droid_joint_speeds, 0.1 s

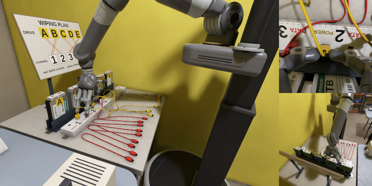R joints -50 70 -25 80 -132 -48 94, 568 322 71, -3 -7 -100, -35 94 -5, 16, tips 0 -22 159, 30 95 177, 0 17 160, -30 94 177. Torso joints 863. Base. Camera -53 755 454, 52 -76 -39, -80 -59 8

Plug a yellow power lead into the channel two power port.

[0.01, 0.04, 0.00, -0.05, 0.01, -0.02, 0.02, 1.00, 0.000, 0.000, 0.000, 0.000, 0.000, 0.000, 0.000, 0.000, 0.000, 0.000, 0.000, 0.000, 0.000, 0.000, 0.000, 0.00]
